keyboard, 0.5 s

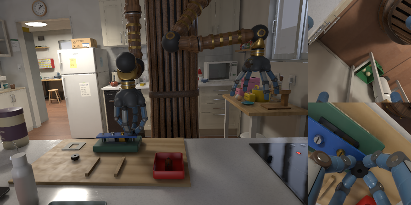R -110 286 754, 0 100 0, 97 0 -23, 24, tips 0 -22 178, 22 -1 178, 0 22 178, -22 1 178. L 501 187 935, 0 100 0, -100 0 3, 195, tips 0 110 179, 110 0 179, 0 -110 179, -110 0 179. Camera 1231, -1 22 97, 100 5 0

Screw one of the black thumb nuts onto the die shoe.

R> e52 x15 index 0 1 -1 middle -1 -1 0
